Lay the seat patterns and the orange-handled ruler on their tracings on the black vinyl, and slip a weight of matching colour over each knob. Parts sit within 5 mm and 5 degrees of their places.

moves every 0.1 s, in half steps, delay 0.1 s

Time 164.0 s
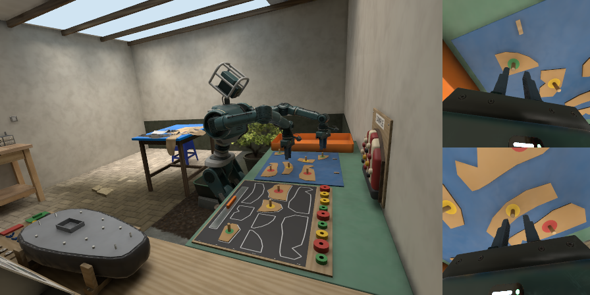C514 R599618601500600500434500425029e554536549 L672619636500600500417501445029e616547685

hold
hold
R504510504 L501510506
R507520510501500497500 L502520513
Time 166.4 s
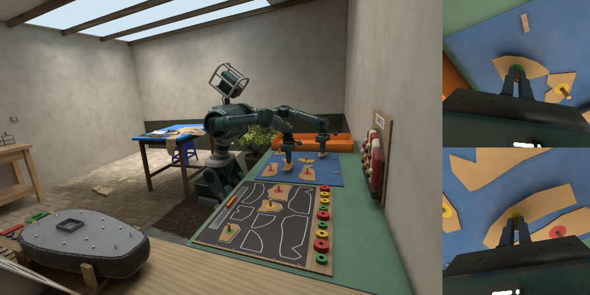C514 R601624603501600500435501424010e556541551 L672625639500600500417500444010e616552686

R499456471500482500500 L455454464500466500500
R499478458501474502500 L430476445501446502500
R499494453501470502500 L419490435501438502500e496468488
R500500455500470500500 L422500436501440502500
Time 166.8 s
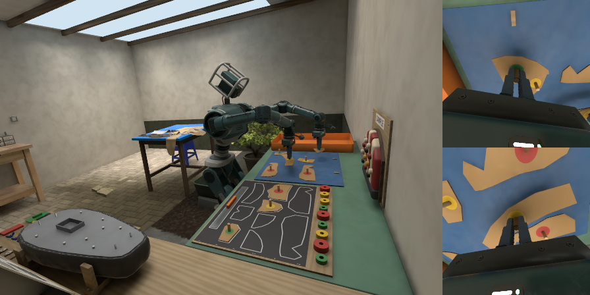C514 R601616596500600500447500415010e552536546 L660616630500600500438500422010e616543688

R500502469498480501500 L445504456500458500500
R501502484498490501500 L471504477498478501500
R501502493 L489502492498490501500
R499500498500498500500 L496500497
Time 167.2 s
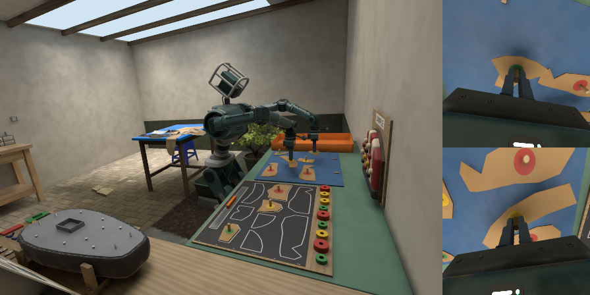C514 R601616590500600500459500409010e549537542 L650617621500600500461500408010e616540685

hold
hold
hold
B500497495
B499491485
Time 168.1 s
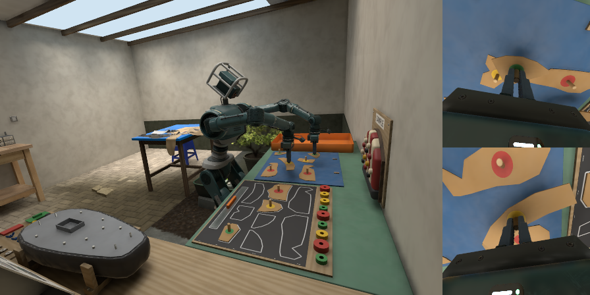C514 R593616578500600500453500412010e538537534 L644617606500600500455499411010e615540672

B494468447
B494466445
B493466444
B493467445
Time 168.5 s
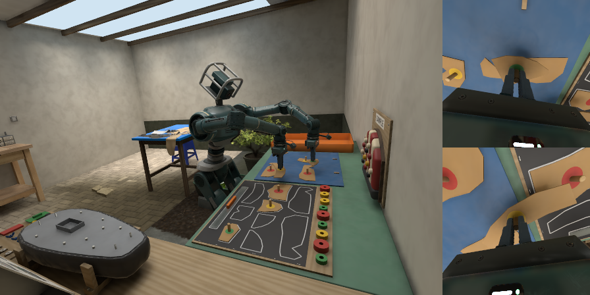C514 R573616554500600500440500420010e511537519 L627617573500600500442500419010e609540643

B494469448
B495471453
B496475459
B497480467
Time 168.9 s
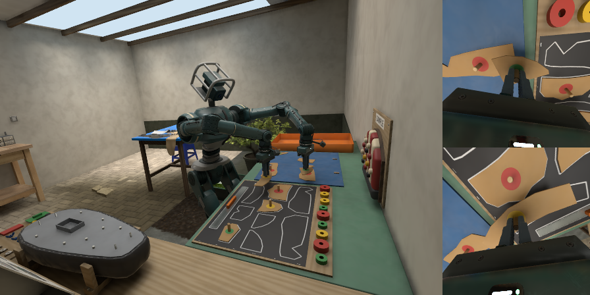C514 R548616533500600500428500431010e482537508 L605617543500600500429500429010e598540615

B497485476
B498491486
hold
hold
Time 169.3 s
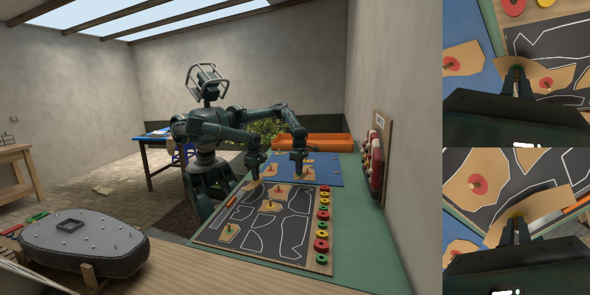C514 R534616524500600500422500437010e467537504 L592616530500600500424500435010e591540602

R504514498 B500500500
R504530495
R501546496
R502552497
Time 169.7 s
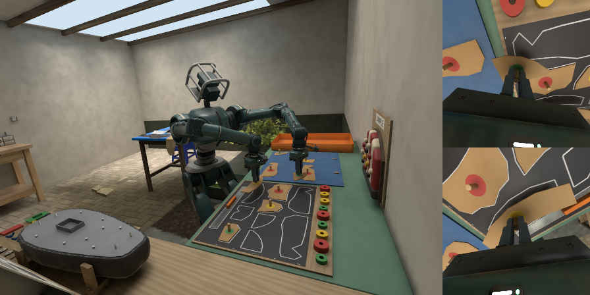C514 R535619524500600500422500437010e467539505 L592616530500600500424499435010e591540602

R503550500
R501540498
R500526500
R500514500
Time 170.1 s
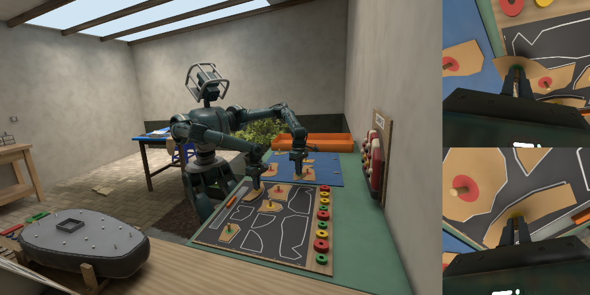C514 R535630523500600500422500437010e469545505 L592617529500600500424499435010e591540602

hold
hold
R500502500500500500519
hold
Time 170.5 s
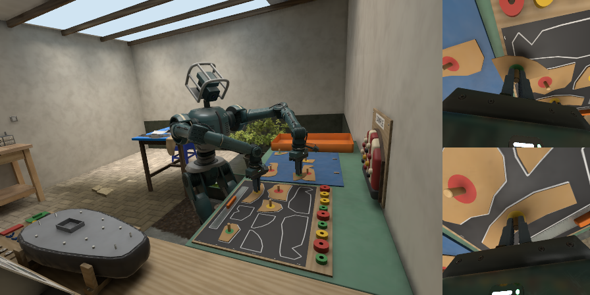C514 R535631523500600499422500437010e469546505 L592616530500600500424499435010e591540602

hold
hold
R499496502
R500476500
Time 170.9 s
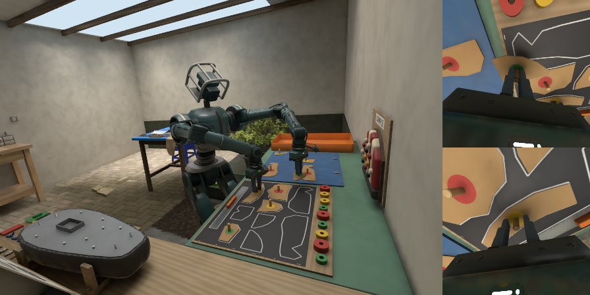C514 R535632523500600500422500437029e469546505 L592617529500600500424499435010e591540602

R498454499500498500500 L498500499
R492446497500496500500 L494500495
R482448494500494500500 L484500488
R457460491502484501500 L465500474
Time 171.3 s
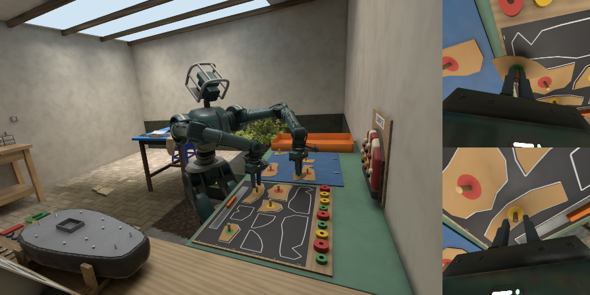C514 R535624523500600499423500436029e467542504 L591617529499600500424499435010e590540601

R432476484502474501500e436472479 L444500458
R413490480500468500500 L429500447
R407496478500466500500 L421500441
R404500478502464501500 L420502440e446508442
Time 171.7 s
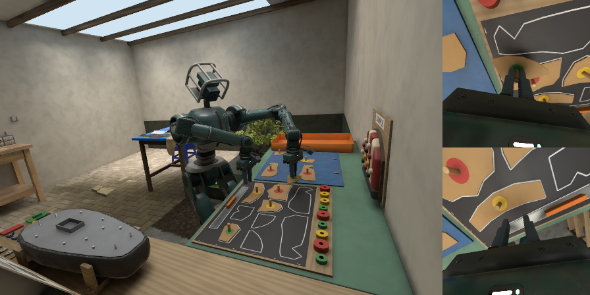C514 R521617520501600500436500423029e454536500 L580617521500600500424500435010e585541593

R404502478502464501500 L421502441e440508443
R413504480500468500500 L428500446e441514446
R423506483499472502500 L437502453e443516453
R448504489500480503500 L458502469e460510470
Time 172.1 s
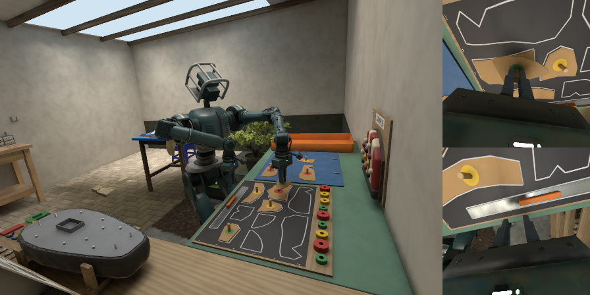C514 R500618515501600500458500409029e433536497 L563617508500600500424500435010e572544581

R474502495502490501500 L478500483
R491500498500496500500
L498500499
hold
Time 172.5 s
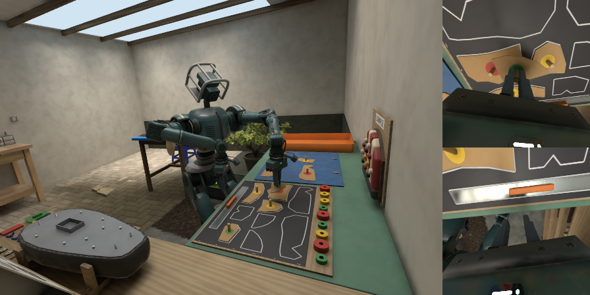C514 R493618513501600500468500405029e425536498 L557617503500600500424500435010e566545576

hold
hold
B504496496
B511488489
R498502496 B518480482
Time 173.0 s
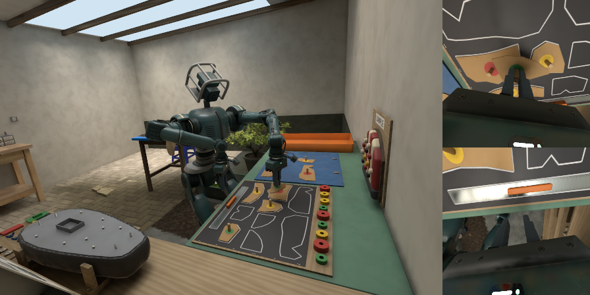C514 R492618512500600500467500406029e424536497 L556617501499600499423499436010e566545575

B522474477
B526470474
B527469472
B526470473
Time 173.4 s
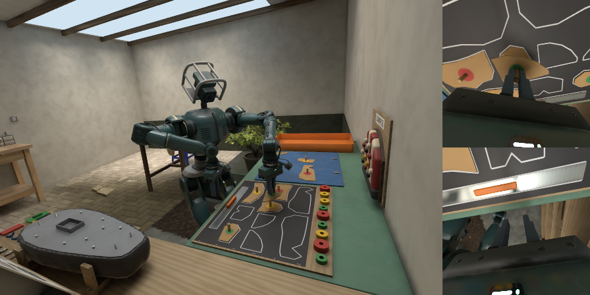C514 R480618495500600500460500408029e413536487 L543617480500600500419499441010e560545555

B522474477
B517481482
B511488489
hold
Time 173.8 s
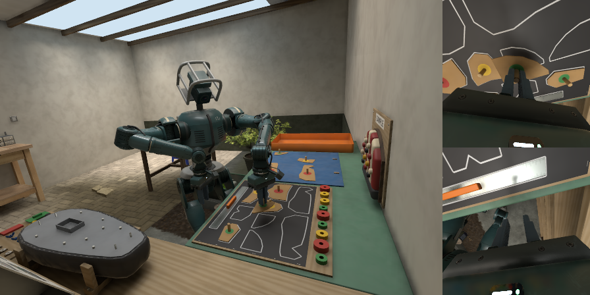C514 R469619481501600500454500411029e400536476 L531617462500600500415500447010e551545534

hold
hold
hold
hold
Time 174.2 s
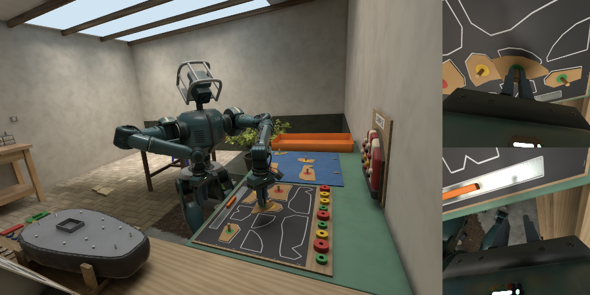C514 R469618481500600500454500411029e399536475 L531617462499600500415499447010e551545532

hold
hold
L501514498500502500500
L501530498
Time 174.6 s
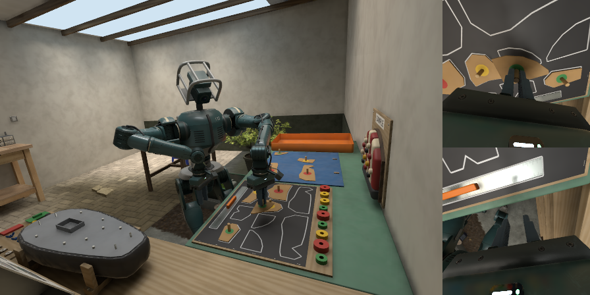C514 R469618481500600500454500411029e399536475 L531617461500600500415499447010e551545532

L500546500500502500500
L500552500
L500548500
L503540499
